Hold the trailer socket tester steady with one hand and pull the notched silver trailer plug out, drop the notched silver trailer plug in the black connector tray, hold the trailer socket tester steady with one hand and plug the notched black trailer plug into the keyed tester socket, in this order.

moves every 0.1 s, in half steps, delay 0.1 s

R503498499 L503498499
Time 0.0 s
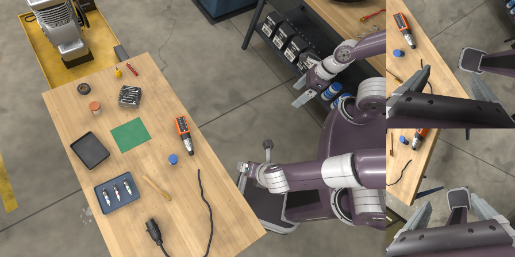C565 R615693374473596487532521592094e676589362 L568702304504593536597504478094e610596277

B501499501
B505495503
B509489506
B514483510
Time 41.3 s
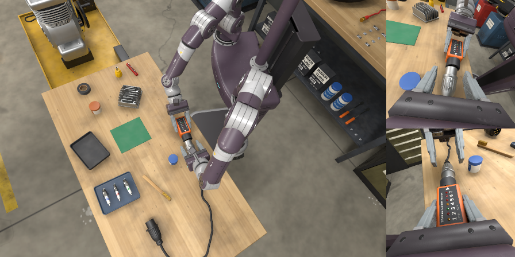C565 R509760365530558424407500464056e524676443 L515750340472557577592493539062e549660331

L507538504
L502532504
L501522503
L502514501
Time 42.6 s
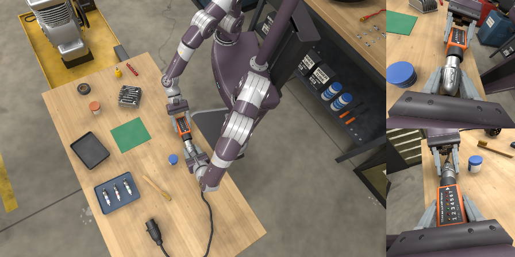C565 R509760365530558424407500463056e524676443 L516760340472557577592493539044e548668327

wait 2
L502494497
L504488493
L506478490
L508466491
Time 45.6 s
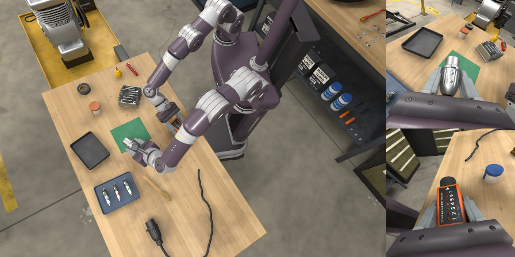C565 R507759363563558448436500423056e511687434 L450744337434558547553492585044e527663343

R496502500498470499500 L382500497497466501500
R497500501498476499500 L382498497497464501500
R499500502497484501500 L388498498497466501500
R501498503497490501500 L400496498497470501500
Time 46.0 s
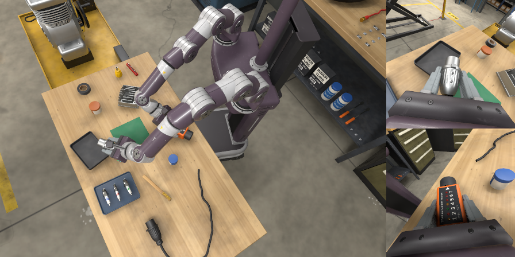C565 R505760362573557463454501411056e507698429 L425745336425559530531492595044e516670349

L416496499496474502500
R502500501500498500500 L440496498498480503500
L461496499499486502500
L481496500
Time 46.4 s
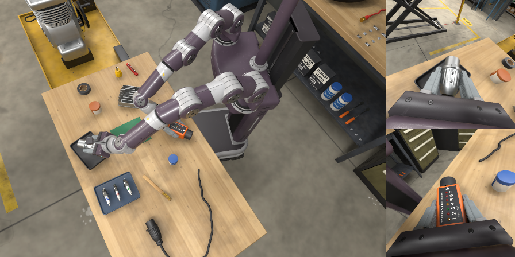C565 R505760362575557466459500409056e506700428 L407745336421559516514493599044e508678354

hold
hold
hold
hold
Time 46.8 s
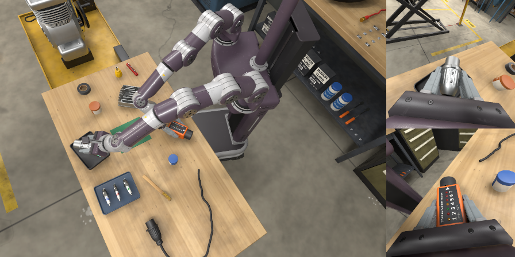C565 R505760362575557467459500409056e506701427 L404744336420559513511493599044e507680355

R502498501497500501524 L502508501
L501520503500500500516
L500532504
R502496504500502500500 L501540506
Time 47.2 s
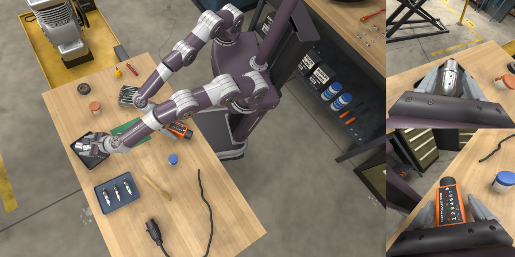C565 R505760362575557466459500409080e506701428 L404747336420559513511493599060e507682355

R502492504 L501542506
R502484504 L502540504
R502468504 L502528504
R502450508 L503516502
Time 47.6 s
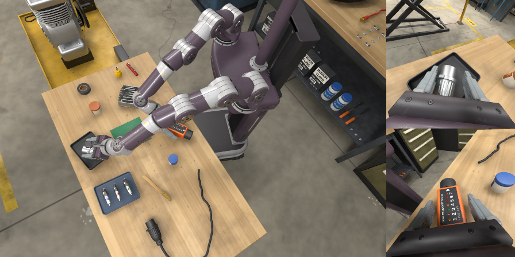C565 R505758362574557466458500409080e507699428 L403757336420559514511493599060e505689354

R499436521500504500500
R497432536500510500500 L503496502
R496438556500516500500 L502480504
R493446576500522500500 L504466505499500502503
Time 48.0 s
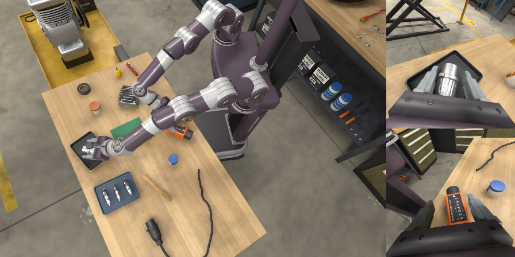C565 R504745367572557461453499412080e508686432 L403758336420559514511493599060e505691354

R490456588501526498500 L506448506499502502500
R487464596501528498500 L509440508500506500500
R487468600503528499500 L513440513500512500503
R487468600502528501500 L523452519500518500506
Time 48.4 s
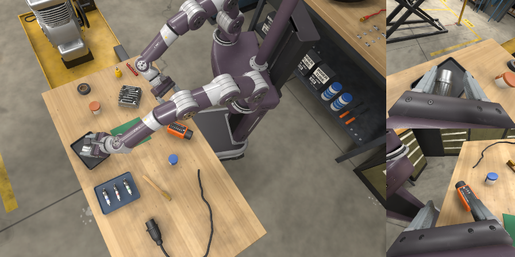C565 R502737385563557447436499423080e512669447 L404747337420558516514493599066e506684354

R487466600500528500500 L531470526499526502500
R487466600501528498497 L538484531499532502503
R487468600503528499500 L540494534499536502500
R488468599503528499500 L542498535499538502503
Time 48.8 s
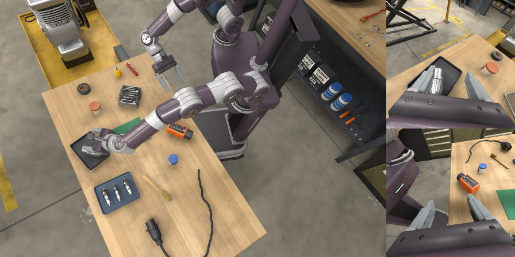C565 R498730406550557434421499439077e520657464 L411742342424558530533495594072e509677353

R487468600501528498500 L543502536499538502500
R484468601501528498500 L544500535499538502503
R486468602503528499500 L544498535499540502500
R487468600503528499500 L543498534501538503504
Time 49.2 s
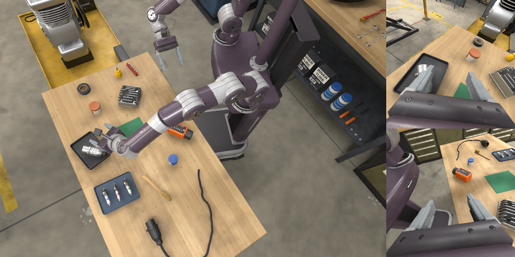C565 R495723427534557425409500458077e529649476 L419742349434557549557497582078e511677351

R485468599500528500500 L544500532501538503500
R485470599500528500500 L545502533499538502500
R488472591503526499500 L545500533499538502500
R490476581503524499500 L544498532499538502500
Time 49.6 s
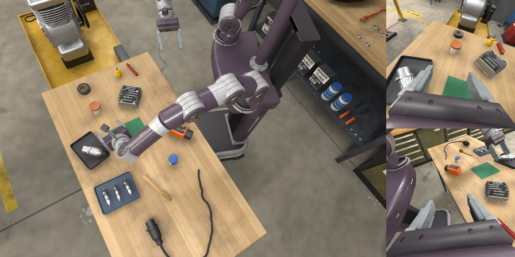C565 R492717447517557420402499479077e536644484 L428742356448557564577499564082e511678349

R491480563501518498500 L539498529500534500500
R495486542501512498500 L535500524500528500503
R498492522 L524500518500522500500
R499496509 L516500512500514500500
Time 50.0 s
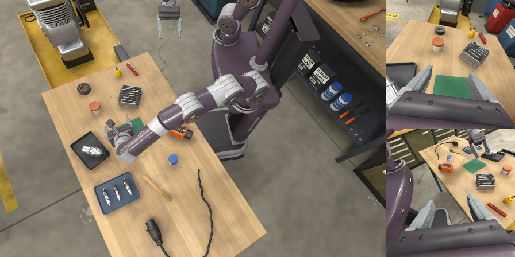C565 R490713459508557418400500491077e539640488 L435743361463557573589500545085e511679349

L510500506
L505498503502502501500
hold
hold
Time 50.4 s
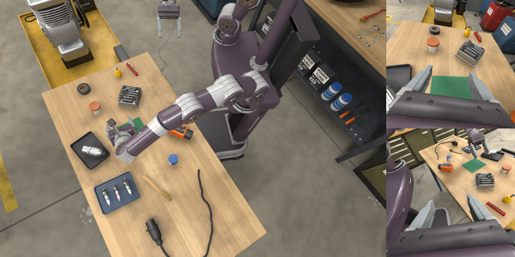C565 R489713459508557419400500491077e538640488 L437743362467557575591500541085e510680349

hold
hold
hold
L503500499
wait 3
B500502500
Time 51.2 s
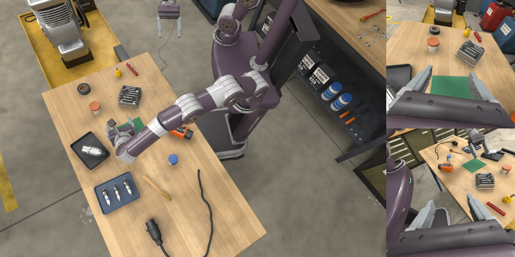C565 R489713459508557419400500491077e538640488 L437743362467557575591500541085e510681349

B499509501
B497518503
B496528504
B495538505
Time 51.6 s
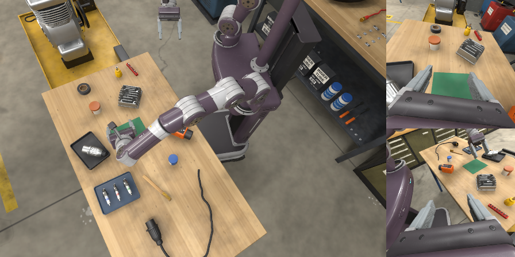C565 R491713455508557418401500490077e539640485 L438743357466557575591500541085e512680345

B493547507
B492554508
B492559508
B491564509
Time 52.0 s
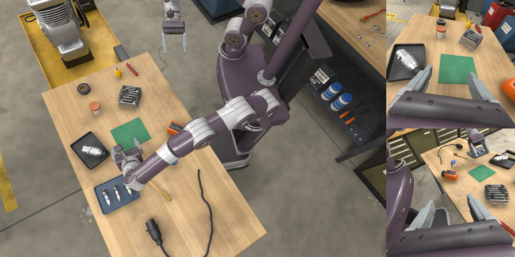C565 R497713433510557419401500488077e545640466 L447743334465557574590500543085e519681326

B490567510
B490569510
B490570510
B490568510
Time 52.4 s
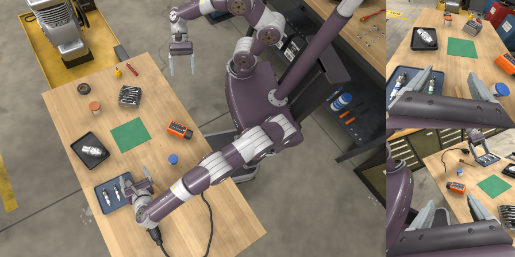C565 R507713403512557419401500485077e553640438 L459743303463557573589500546085e532680298

B490566509
B491562509
B492557508
B493550507
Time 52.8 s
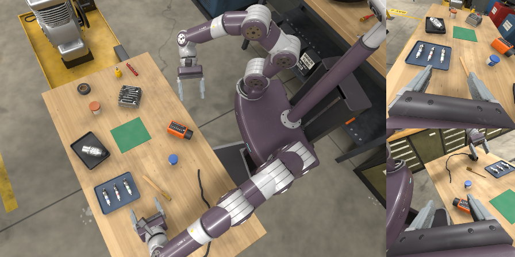C565 R517713374514558420402500482077e562640410 L472743273461557572588500548085e545681269

B494543506
R500500507 B495534505
B497524503
B498514502
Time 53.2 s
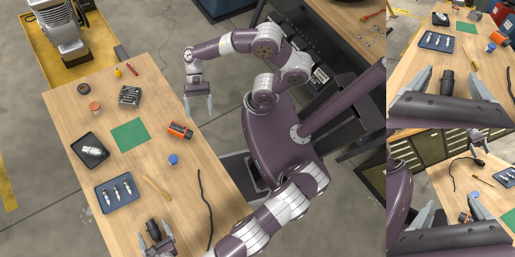C565 R523713357516558420402500481077e568640392 L480743255459557572587500550085e554680251

hold
hold
hold
hold
